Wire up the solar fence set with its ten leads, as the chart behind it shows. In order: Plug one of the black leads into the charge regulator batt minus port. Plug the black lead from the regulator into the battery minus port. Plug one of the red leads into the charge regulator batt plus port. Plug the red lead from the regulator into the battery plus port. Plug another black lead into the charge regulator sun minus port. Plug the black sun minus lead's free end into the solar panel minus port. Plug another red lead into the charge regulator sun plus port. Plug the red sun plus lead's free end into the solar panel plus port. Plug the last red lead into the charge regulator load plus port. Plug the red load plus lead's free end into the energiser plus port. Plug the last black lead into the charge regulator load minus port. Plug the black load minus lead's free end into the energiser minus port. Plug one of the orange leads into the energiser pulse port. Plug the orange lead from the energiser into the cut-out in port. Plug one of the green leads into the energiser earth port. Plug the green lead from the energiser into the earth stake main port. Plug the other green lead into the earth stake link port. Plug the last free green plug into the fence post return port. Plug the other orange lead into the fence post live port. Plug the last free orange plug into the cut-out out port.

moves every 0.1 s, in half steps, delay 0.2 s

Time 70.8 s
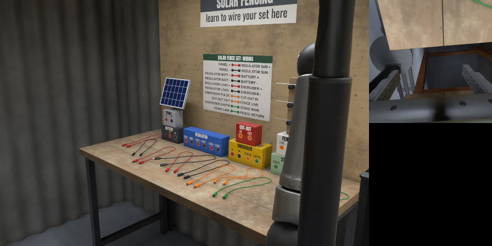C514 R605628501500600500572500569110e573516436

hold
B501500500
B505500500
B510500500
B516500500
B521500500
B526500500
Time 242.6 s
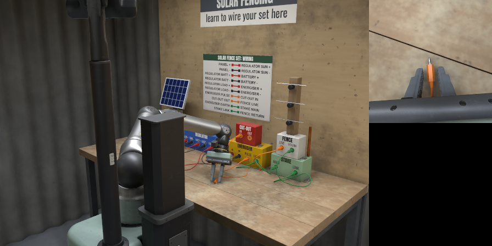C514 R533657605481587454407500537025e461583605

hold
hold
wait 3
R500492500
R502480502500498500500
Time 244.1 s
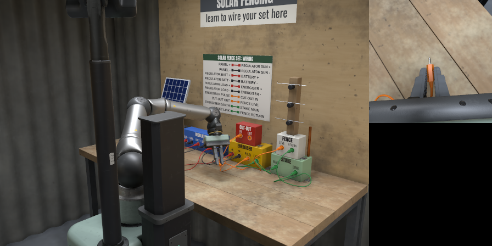C514 R539638612515587453405499469012e451572602

R539452545500408500500
R541454547502406500500
R542458549502406500500
R546464550500408500500
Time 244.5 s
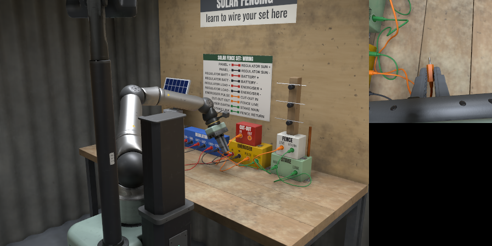C514 R548627622542587474448500414012e446559595

R548470554500408500500
R548478554500408502500
R552488554500408502500
R552496556502414500500e612474454
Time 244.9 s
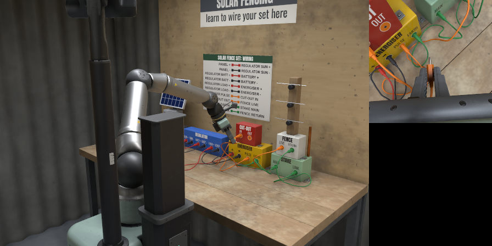C514 R558619634548587508517499401012e455542584

R548506550502438500500
R539514539502464500500
R527518527502482502500
R518512515
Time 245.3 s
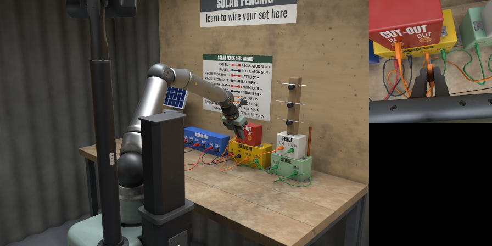C514 R568619645537587531565499424012e477536575

R508508506500500500500
hold
hold
R500500500
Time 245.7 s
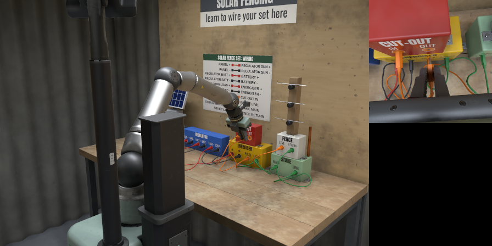C514 R572621648536587534569500428012e483540576

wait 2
R506500506
R512500514
R515500517
R517500517
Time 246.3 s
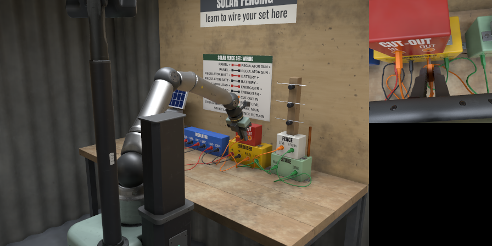C514 R572621648536587534569500428012e483540577

R521500519
R525500523
R519500519
hold
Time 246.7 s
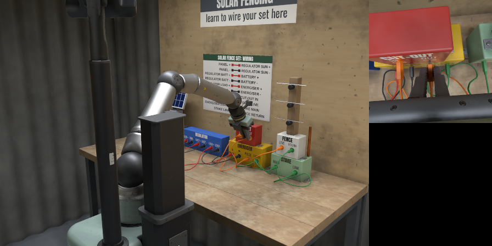C514 R575621652535587533569500427012e486544579

hold
R504500506
R498500500
R498500498
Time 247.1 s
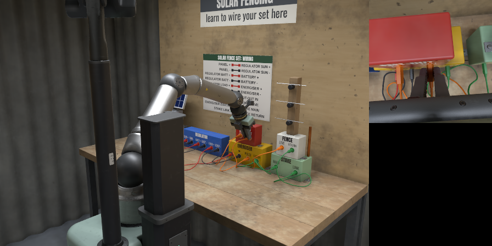C514 R577621653534588532569500428012e488546580

hold
hold
R500500500500500500519
hold
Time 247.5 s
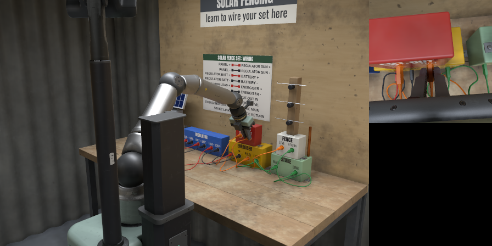C514 R577621653536587534569500427012e487545580

R500496500
R498494498
R494490494
R488484490
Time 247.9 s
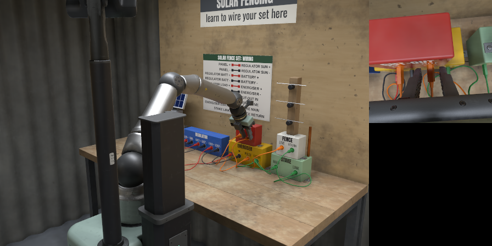C514 R577621653536587534569500427031e487545580

R477468479
R461456465
R446454450
R438458442
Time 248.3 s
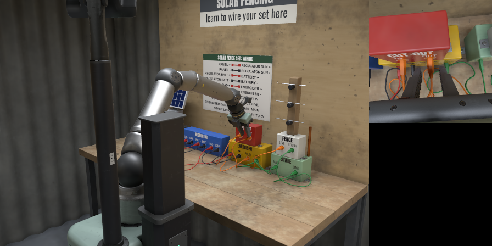C514 R573616649536587534569500428031e484541577

R432464436
R430472434
R436480440
R446486450
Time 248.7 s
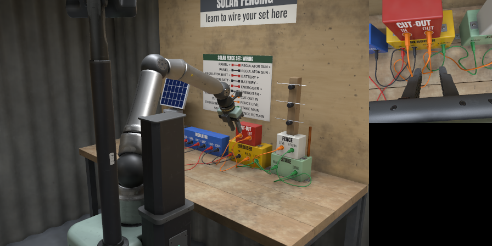C514 R559607636536587534569500428031e472527565

R461490465
R477494477
R490500490
hold
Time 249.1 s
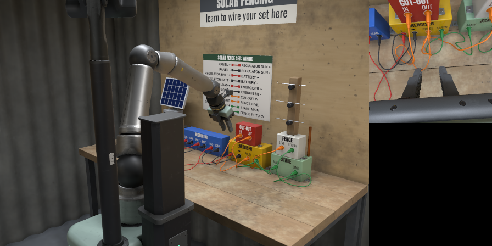C514 R548604626536587534569500428031e464518552

hold
hold
hold
hold
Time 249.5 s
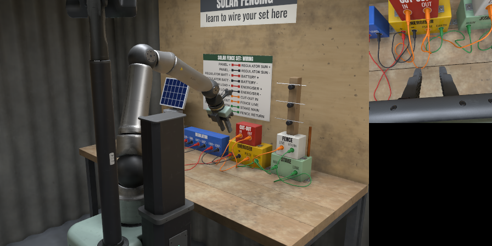C514 R547604625536587534569500427031e463518550

hold
hold
hold
hold
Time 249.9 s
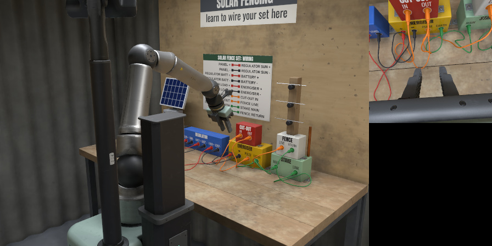C514 R547604625536587534569500427031e463518550

hold
hold
hold
hold
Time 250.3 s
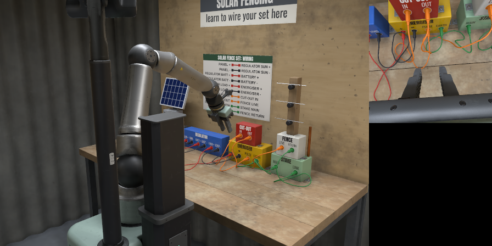C514 R547604625536587534569500427031e463518550

done
